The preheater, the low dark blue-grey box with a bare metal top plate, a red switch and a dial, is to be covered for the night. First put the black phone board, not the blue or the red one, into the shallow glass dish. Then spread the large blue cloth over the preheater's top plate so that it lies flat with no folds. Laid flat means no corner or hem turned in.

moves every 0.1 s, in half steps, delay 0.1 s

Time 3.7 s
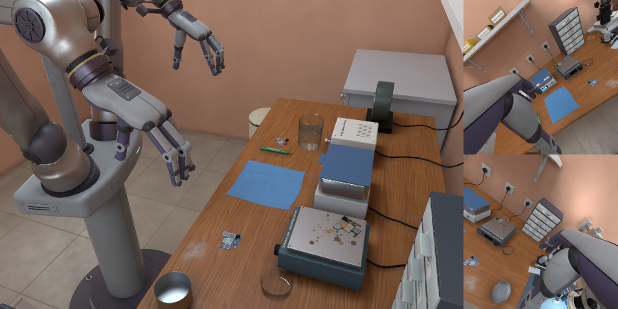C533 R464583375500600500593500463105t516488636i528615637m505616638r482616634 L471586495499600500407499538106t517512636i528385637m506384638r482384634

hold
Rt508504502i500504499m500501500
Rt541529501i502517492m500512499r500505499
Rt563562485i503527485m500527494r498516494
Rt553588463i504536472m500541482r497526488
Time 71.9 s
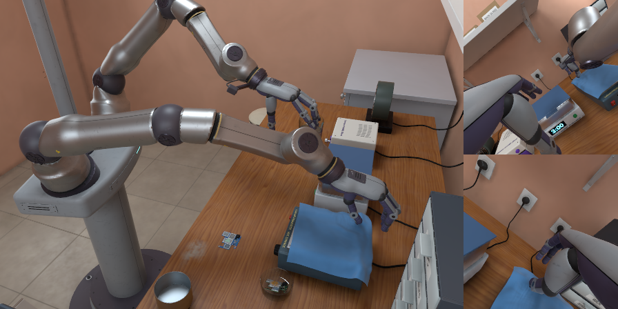C533 R574650407525596491591473469040t516523637i525579638m506580638r486580634 L537624473531594485415534541106t516512636i528385637m505385638r482384634

R456496460502498501500
R454498462
R454498462501498503500
R454496462
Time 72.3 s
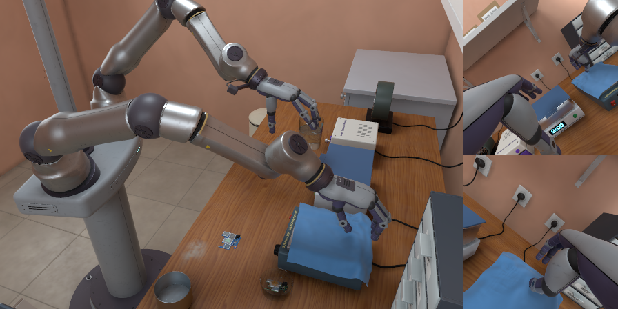C533 R564649399524597492592474470040t516523637i525579638m506580638r486580634 L537624473531594485416534541106t516512636i528385637m506385638r482384634

R456496462502498501500
R456500460502498501500
R466508470499498502500
R477516482499498502500
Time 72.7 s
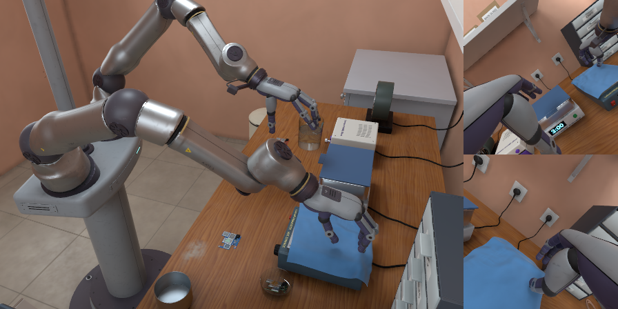C533 R556649391523597492592475471040t516523637i525579638m505580638r486580634 L537624473531594485416534541106t516512636i528385637m505385638r482384634

R488514492
hold
hold
R500500500
hold
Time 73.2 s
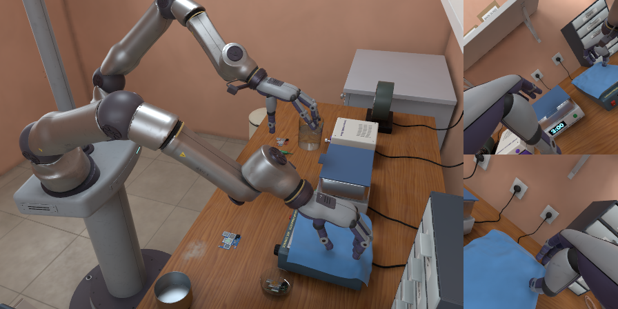C533 R554651390523597492593476471040t516523637i525579638m505580638r486580634 L537624473531594485416534541106t516512636i528385637m505385638r482384634

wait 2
R500506500
R500510500
R500512500
R500512500
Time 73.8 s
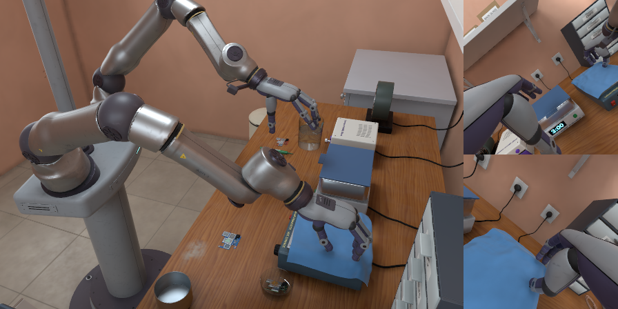C533 R554652390523597492593476471040t516523637i525579638m505580638r486580634 L537624473531594485416534541106t516512636i528385637m505385638r482384634

R500512500
hold
hold
hold
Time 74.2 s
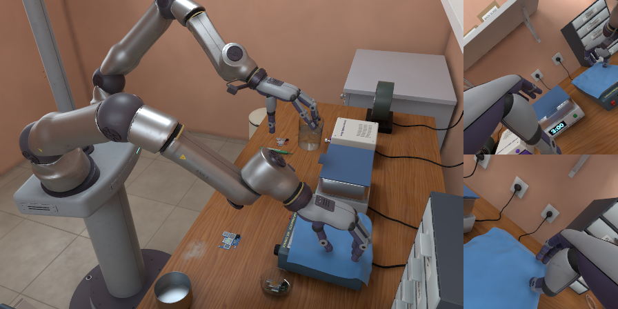C533 R554653390523597493593476471038t516525637i525579638m506580638r486580634 L537624473531594485416534541106t516512636i528385637m506385638r482384634

hold
R500510500500502500500
R497510501501506503500t500497500
R497508503501508504500
R496508505500508506500
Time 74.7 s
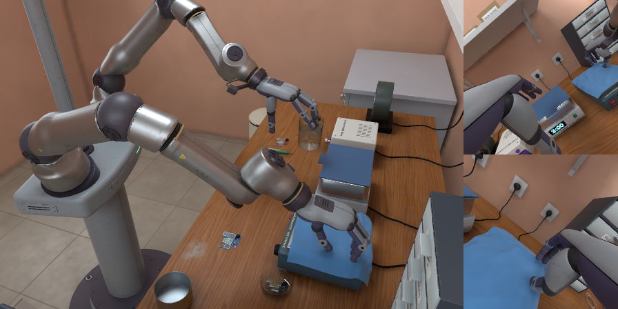C533 R553653390521597493592477468036t516527636i525579638m506580638r486580634 L537624473531594485416534541106t516512636i528385637m505385638r482384634

R492508506500502506500t501494501
R487508508501498509500t501493501
R484508510501496509500
R488508511499494508500t500492501
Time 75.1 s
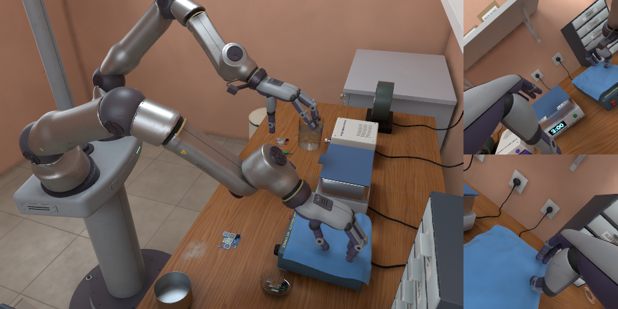C533 R551653392516598493593482467037t517526636i525579638m506580638r486580634 L537624473531594485416534541106t516512636i528385637m506385638r482384634

R492508506t500492501
Rt500492501
hold
hold
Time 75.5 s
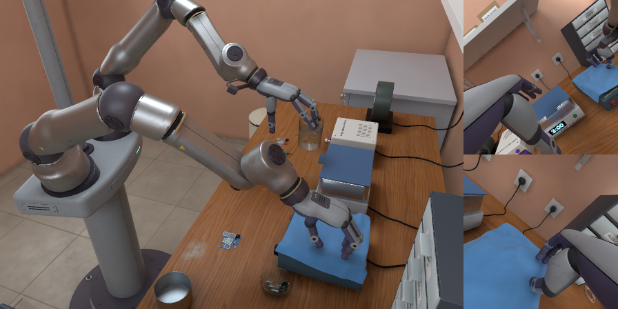C533 R549653393514599493594484469039t517524636i525579638m506580638r486580634 L537624473531594485416534541106t516512636i528385637m505385638r482384634

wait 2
Rt499493502
R500494500t499486501i501506500m500506500r499506500
R496468501t500479500i501512500m500511500r499511500
R480444491500500500500t500477498i501516500m500515500r499514500
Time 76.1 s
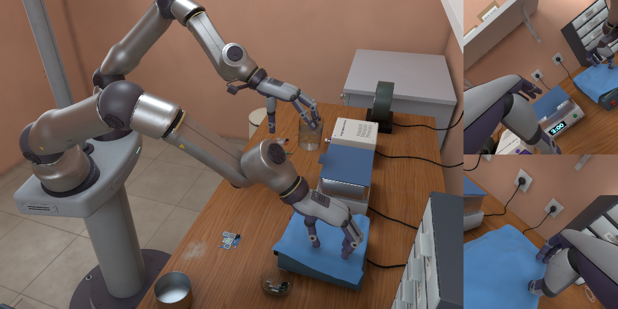C533 R549651393514599493594485469058t516511638i526585638m505586638r485586634 L537624473531594485416534541106t516512636i528385637m506385638r482384634

R449434477501500503500t500487499i502517500m500516500r499516500
R425440465503500505500t500491500i502516500m500517500r498517500
R416444462503500505500t500491500i502516499m500517500r498517499
R413448459503500505500t500491499i501511499m500514500
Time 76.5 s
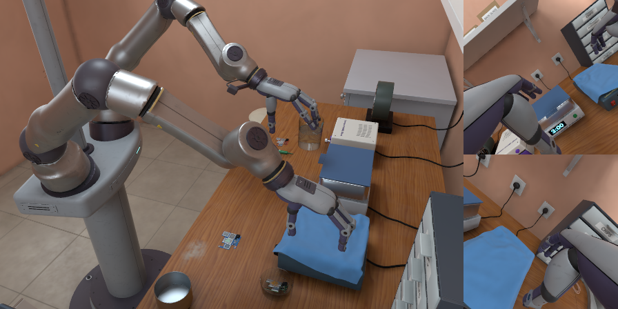C533 R535637386512599494594487469097t516494637i528608638m506608638r483608634 L537624473531594485416534541106t516512636i528385637m505385638r482384634

R412450461503500505500i501507499r499508500
R411454462503500505500
R409454462503498505500
R410454460504498506500
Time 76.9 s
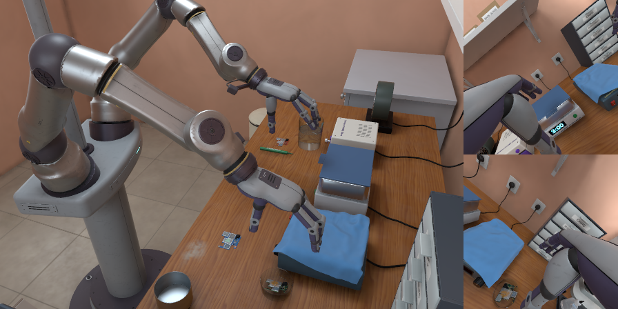C533 R516626377510599496595489469105t516488636i528615637m505616638r482616634 L537624473531594485416534541106t516512636i528385637m506385638r482384634

R410454460504500506500
R421460466503500505500
R437468473
R459480482501500504500
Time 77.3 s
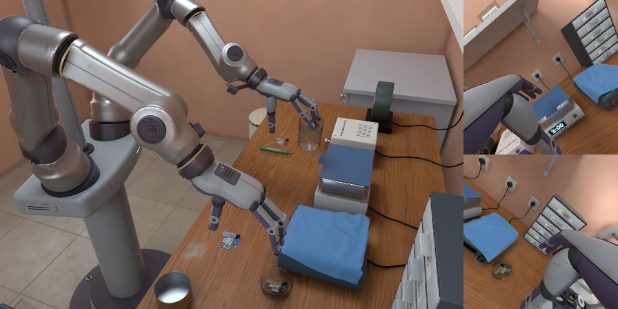C533 R499617370508600497595492469105t516488636i528615637m505616638r482616634 L537624473531594485416534541106t516512636i528385637m506385638r482384634

R482492492
hold
hold
hold
R526510511501500498500t500510501i499495501m500494500r500495500
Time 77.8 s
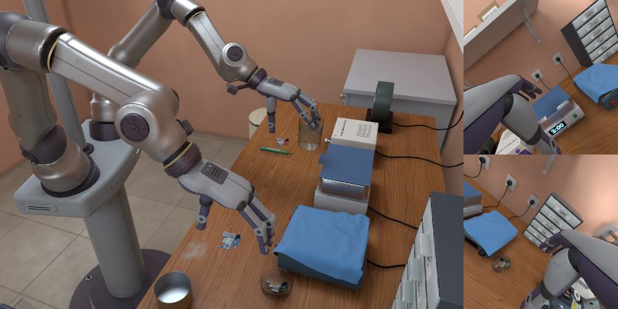C533 R497616369506600498595493469105t516488636i528615637m506616638r482616634 L537624473531594485416534541106t516512636i528385637m506385638r482384634

R553522519499498496500t500515501i499489501m500489500r501489500
R575532529497498495500t500514500i499488500m500489499r501489500
R586536533497498495500t500512500i499490500m500489500r501489500
R594538535498498493500t500513500i499490500m500488500r501489500
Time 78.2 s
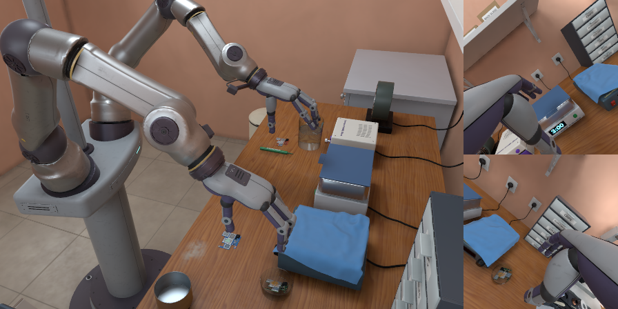C533 R511623374509600497595491471080t516505637i527601638m506603638r484603634 L537624473531594485416534541106t516512636i528385637m505385638r482384634

R592538532498498493500t500514500i499489500m500488500r501489500
R592538534498496493500t500513500i499490500m500488500r501489500
R594538535498496493500t500509500i499490500m500488500r501489500
R592536534499498491500t500501500i499489500m500489500r501488499
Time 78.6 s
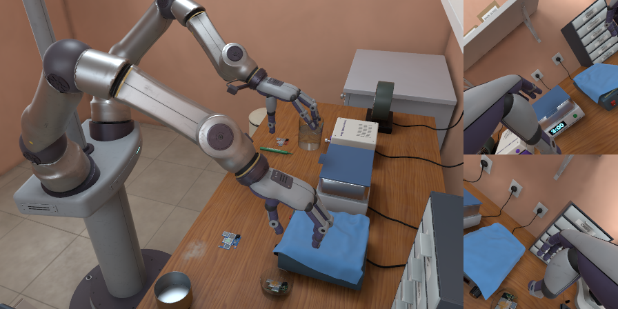C533 R532631382513599496595486473050t516521637i526588638m506587638r485589634 L537624473531594485416534541106t516512636i528385637m506385638r482384634

R592536534499498491500t500501500i500495500m500495500r500495499
R594538533498498493500t500498500i500498499m500499500r500496500
R592538532496498492500t500506499i500496499m500498499
R586540528498498493500t500501500i500497500m500498500
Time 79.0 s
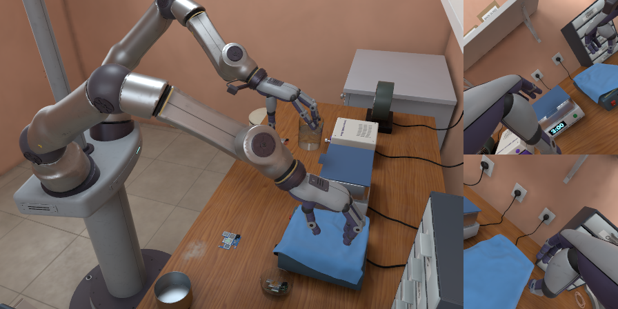C533 R552640390518598495595481475043t516522637i525581638m505581638r486581634 L537624473531594485416534541106t516512636i528385637m505385638r482384634

R575542521498498493500t500503500i500498500m500498500r500499500
R553542511t501510498i500494499m500496499
R528536497t500500501i500501500m500501500
R513522494500500500500i500502500m500501500
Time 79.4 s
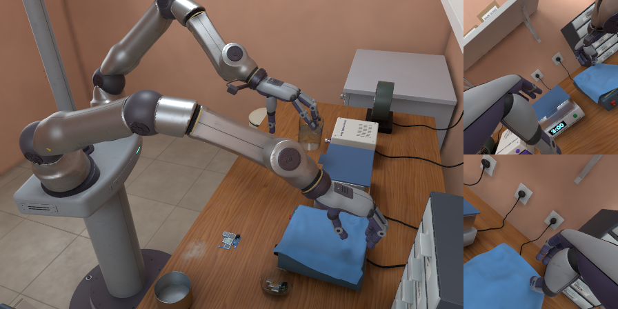C533 R563649393521598495595478476032t517528636i525577637m505578637r486581634 L537624473531594485416534541106t516512636i528385637m506385638r482384634

Rt500495501
hold
hold
hold
R502506501
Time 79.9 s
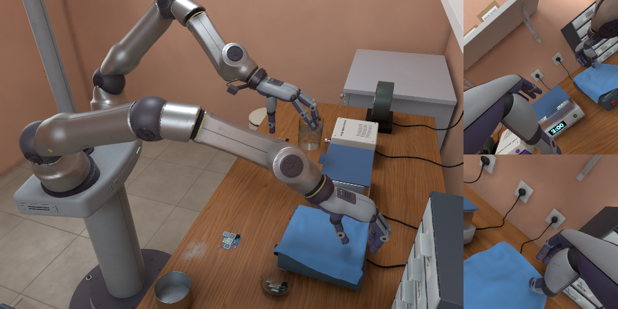C533 R564649392521598495595479476039t517523637i525580638m506579637r486580634 L537624473531594485416534541106t516512636i528385637m506385638r482384634

R502520501
R502526501
R500520500
R500514500
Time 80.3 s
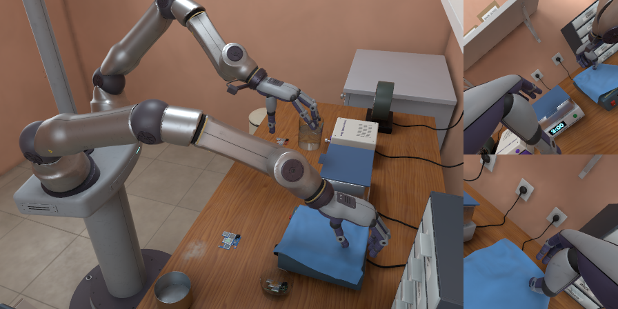C533 R564653393521598495595478476039t517524637i525580638m505579637r486580634 L537624473531594485416534541106t516512636i528385637m506385638r482384634

Rt500499500
Rt500498500
hold
hold
R506512502t500497501
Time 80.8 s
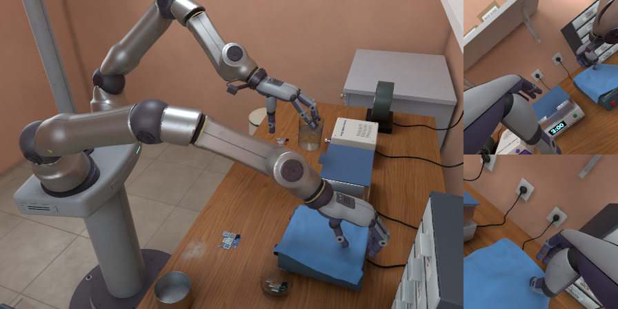C533 R564653393521598495595479476038t517525636i525580638m505579637r486580634 L537624473531594485416534541106t516512636i528385637m506385638r482384634

R512510508t500496501
R517510512
R519510513
R515510511t502498501
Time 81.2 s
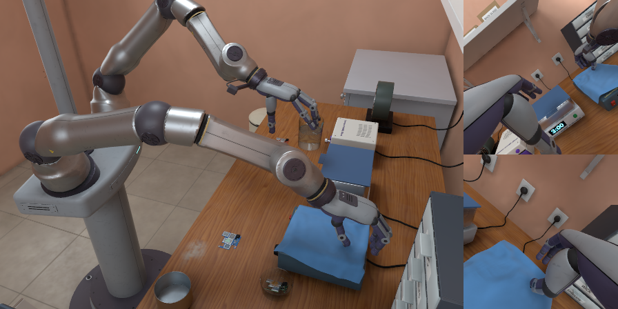C533 R566652394521598494595479476040t515523637i525580638m506579637r486580634 L537624473531594485416534541106t516512636i528385637m505385638r482384634

R510512508t503498501
hold
hold
R503498503t504496500i500503500m500504500r500503500
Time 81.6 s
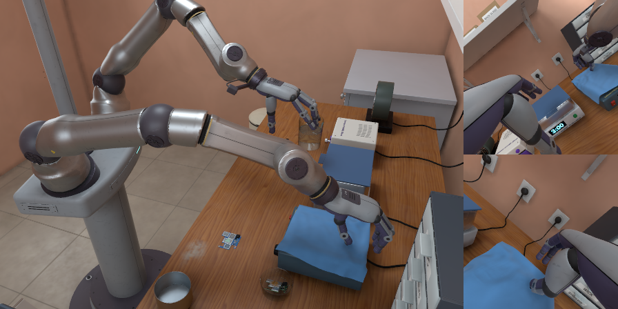C533 R567652395521598494595479476041t514522637i525580638m505579637r486580634 L537624473531594485416534541106t516512636i528385637m506385638r482384634

R501484503t505489500i501509500m500509500r499509500
R492462498t503483500i501514501m500514501r499514500
R475446487500500500500t499484499i502516500m500516500r499516500
R447446476501500503500t498485500i502516500m500517500r498517500
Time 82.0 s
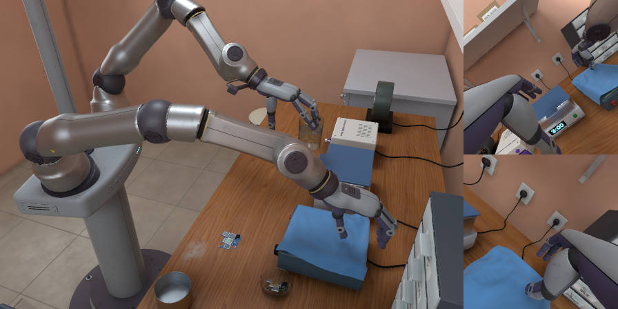C533 R565645394520598494595479476071t519506637i526594638m505594638r484595634 L537624473531594485416534541106t516512636i528385637m505385638r482384634

R420454467503500505500t498485500i502516500m500517500r499514500
R406458465502500507500t499486499i501512500m500516500r499514500
R406458467502500507500r499511500
R404460464502500507500i501505499
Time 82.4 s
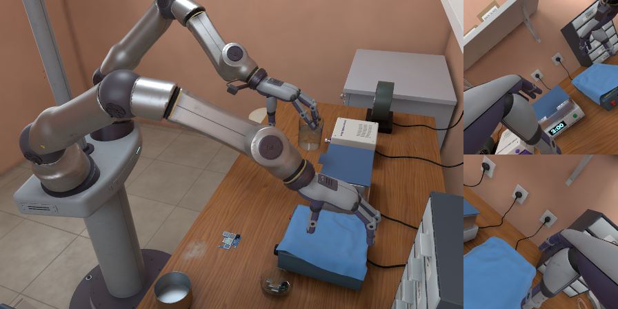C533 R546636387517598495595483476105t517489636i528611638m505614638r483613634 L537624473531594485416534541106t516512636i528385637m505385638r482384634

R404460464502500507500
R404462466502500507500
R404462466502500507500i500501500
R404464464504500508500
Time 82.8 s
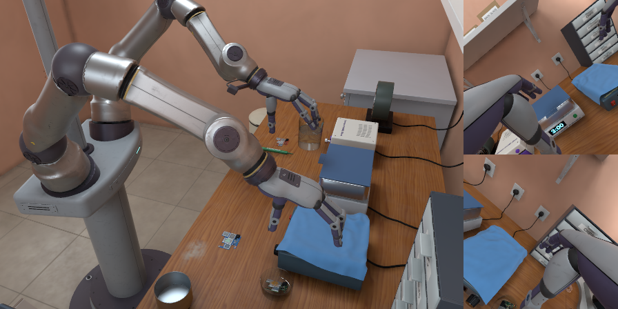C533 R525627379513599496596486475105t517488636i528615637m506616638r482616634 L537624473531594485416534541106t516512636i528385637m506385638r482384634

R404464466504500508500
R404464466502500507500
R408466466502498507500
R421472470
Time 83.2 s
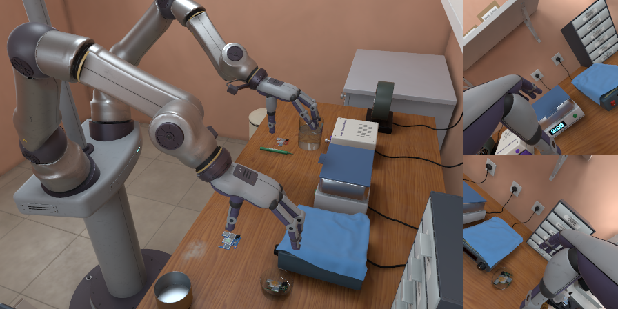C533 R505619371509600498596491475105t517488636i528615637m505616638r482616634 L537624473531594485416534541106t516512636i528385637m505385638r482384634

R444478479501500504500
R470488490
R492496498501500503500
hold
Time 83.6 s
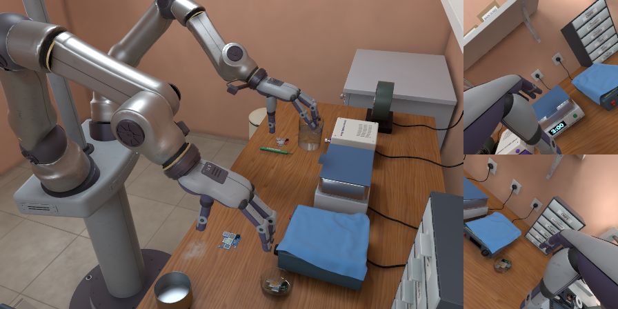C533 R497616369507600498597493475105t517488636i528615637m506616638r482616634 L537624473531594485416534541106t516512636i528385637m505385638r482384634

hold
hold
hold
hold
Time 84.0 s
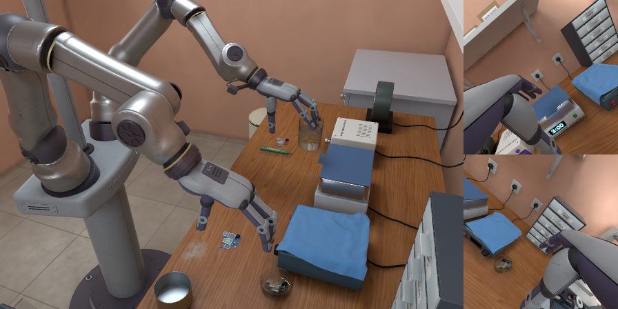C533 R497616369507600499597493475105t517488636i528615637m505616638r482616634 L537624473531594485416534541106t516512636i528385637m505385638r482384634

hold
hold
hold
hold
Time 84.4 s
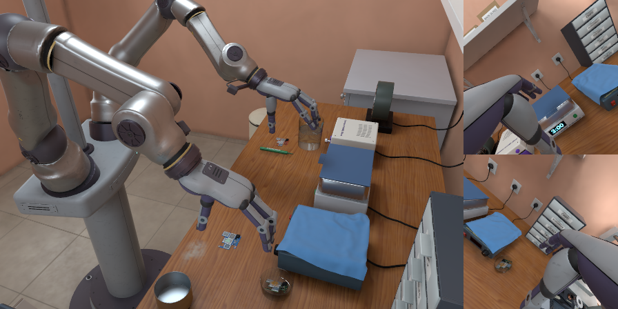C533 R497616369507600499597493475105t517488636i528615637m505616638r482616634 L537624473531594485416534541106t516512636i528385637m506385638r482384634

done
